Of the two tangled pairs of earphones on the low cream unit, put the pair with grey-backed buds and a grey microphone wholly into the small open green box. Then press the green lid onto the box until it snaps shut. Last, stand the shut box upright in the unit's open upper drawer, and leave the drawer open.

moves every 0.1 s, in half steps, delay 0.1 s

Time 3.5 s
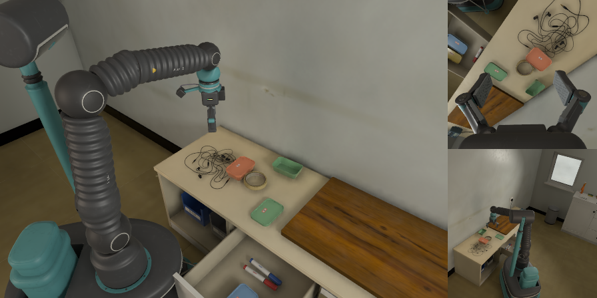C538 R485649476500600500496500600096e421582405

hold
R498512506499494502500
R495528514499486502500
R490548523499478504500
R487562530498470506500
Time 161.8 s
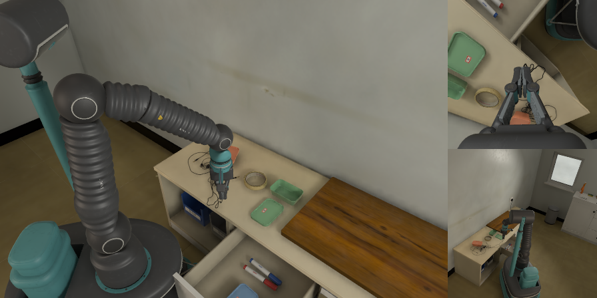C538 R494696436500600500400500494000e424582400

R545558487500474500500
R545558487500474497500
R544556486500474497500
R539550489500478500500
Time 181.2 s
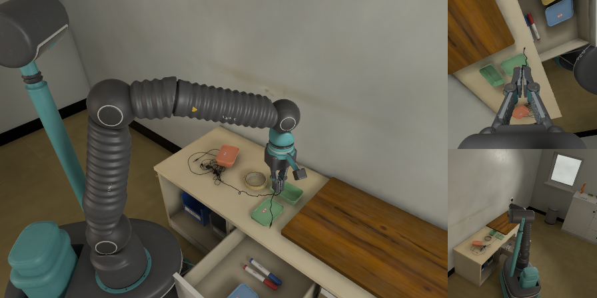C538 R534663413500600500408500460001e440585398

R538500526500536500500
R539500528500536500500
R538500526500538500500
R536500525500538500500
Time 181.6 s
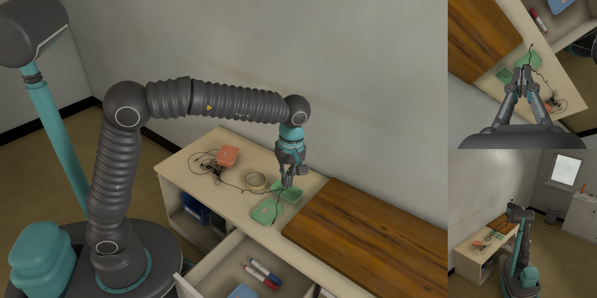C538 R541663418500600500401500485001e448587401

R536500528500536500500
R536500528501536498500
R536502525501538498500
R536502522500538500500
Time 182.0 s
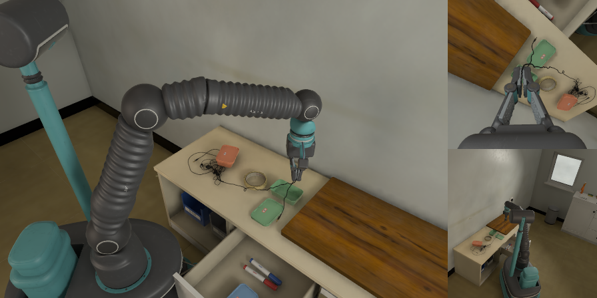C538 R549663424500600500401500512001e456591404

R531508519500538500500
R523514513500536500500
R512528501501536498500
R505540491501538498500
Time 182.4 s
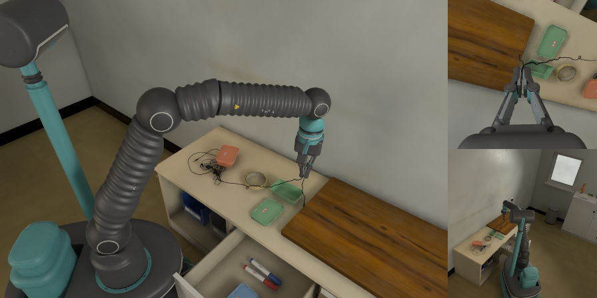C538 R555664428500600500408500539001e462595406

R498546483500538500500
R493548480500536500500
R489550474500530500500
R486550472500522500500
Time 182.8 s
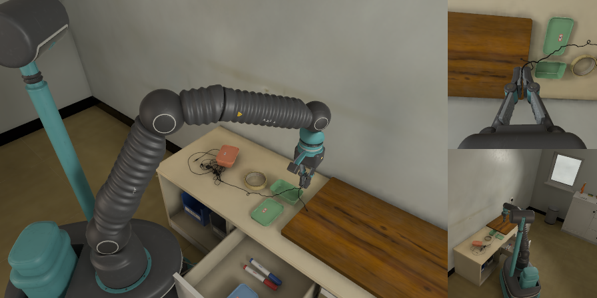C538 R555674425500600500422500562001e463595405

R484554468500516500500
R481556465500514500500
R478558463500514500500
R478558463500512500500
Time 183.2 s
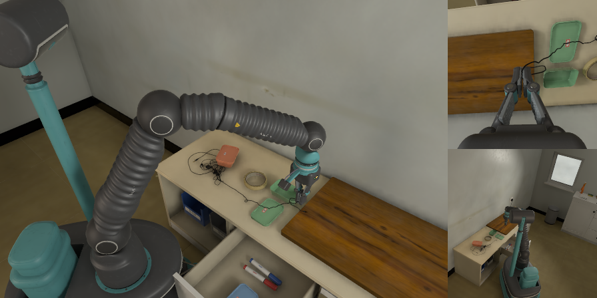C538 R552685418500600500431500573001e463595403

R478558463500512500500
R480558464500512500500
R480558470500508500500
R481558475
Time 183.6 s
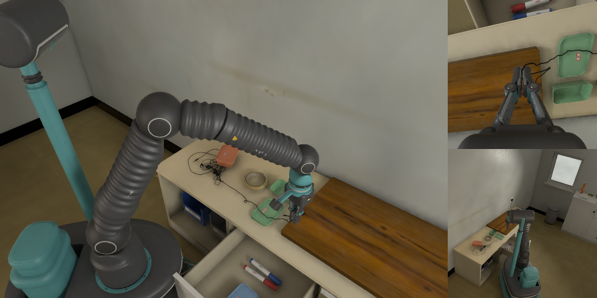C538 R548697411500600500438500579001e463594400

R483558479
R483556482
R485552483
R487544485500500500539
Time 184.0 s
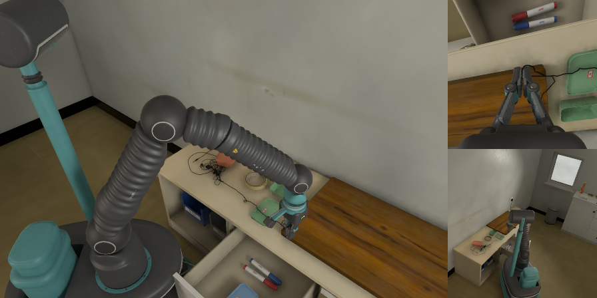C538 R544710406500600500439500579001e466596399

R492526491
R497508498
hold
hold
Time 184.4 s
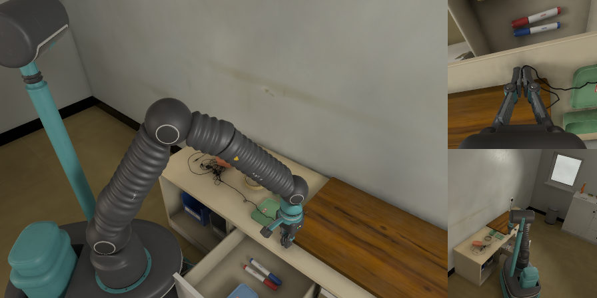C538 R542716404500600500439499579005e467597398

hold
hold
hold
R500496500
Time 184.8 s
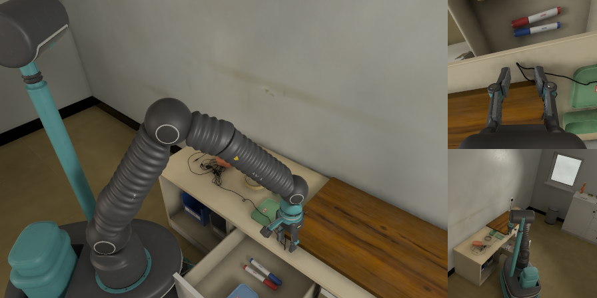C538 R542716404500600500439500579040e467597398

R502478501
R504456505498500499520
R514440518497496500500
R527438534498494503500
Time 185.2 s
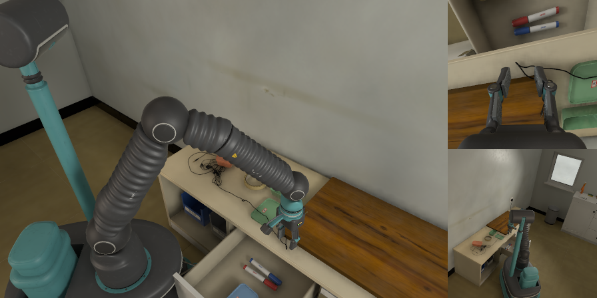C538 R542711404500600500439500579040e465596398

R541454552495490506500
R548472565494486508500
R553484569494484508500
R551486565495484506500
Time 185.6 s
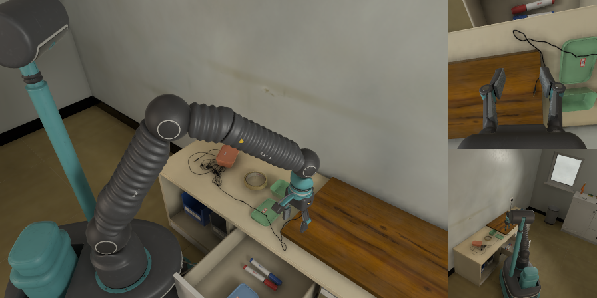C538 R550701414497600496434500575060e468598403

R540490553496486505500
R528492539498490503500
R515496519
R505498506
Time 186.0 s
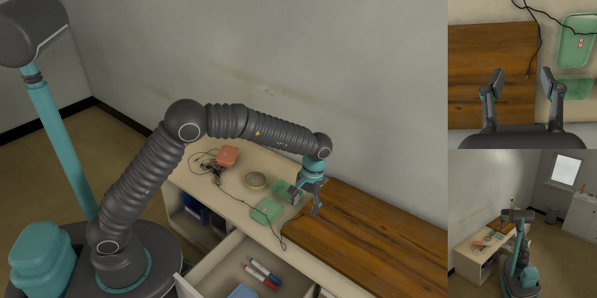C538 R559699426493599493427500568060e476604409

hold
hold
R507504508507524490464
R513506515513548483500
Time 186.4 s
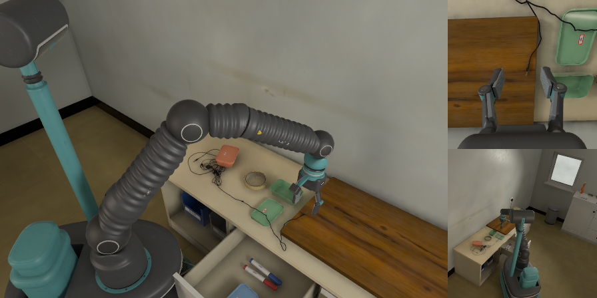C538 R559698427493599493426500568060e476605410

R509506512510562487500
R502508507504566495500
R499508504501572498500
R498506503500576500500
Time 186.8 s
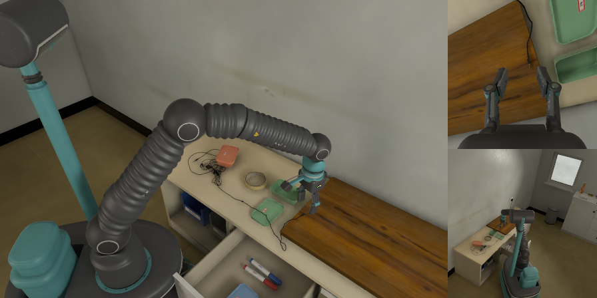C538 R561700429500600500459500591041e475603409

R499506502500584500500
R500508503500590500500
R499510504500596500500
R498510503500600500500
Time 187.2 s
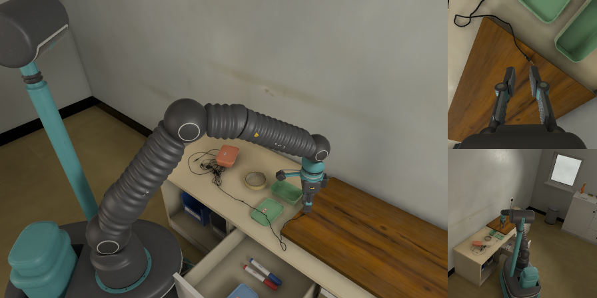C538 R561701430500600500518500598024e475604409

R498510503500604500500
R499508502500606500500
R499508504500606500500
R499508504501604498500
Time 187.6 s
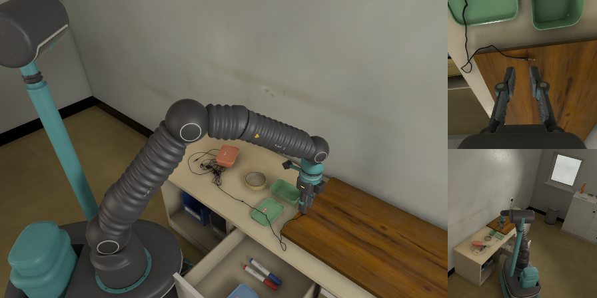C538 R561704430500600500580500560024e476604410

R499510504501600498500
R499508502500596500500
R499508502500588500500
R499506502500582500500
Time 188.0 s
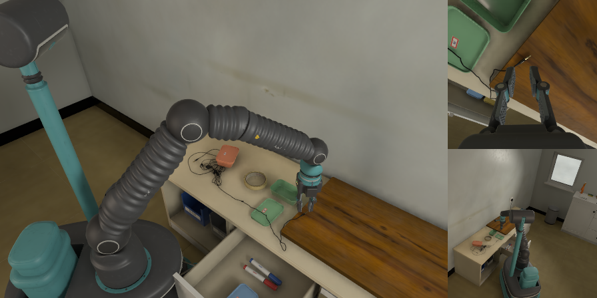C538 R560706431500600500600500491024e476605410

R500506503500574500500
R500506503500568500500
R499506502500564500500
R499508502500558500500
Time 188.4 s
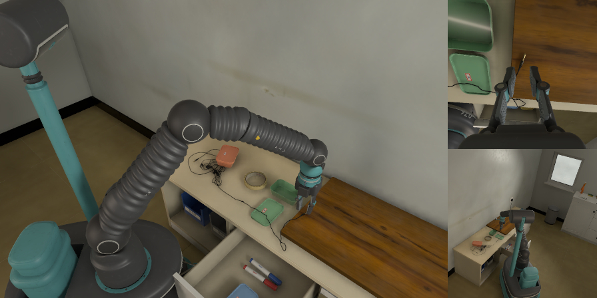C538 R561707432500600500580500440024e477605411

R499518502500536500500
R499528502
R500534500
R500530500500500500476
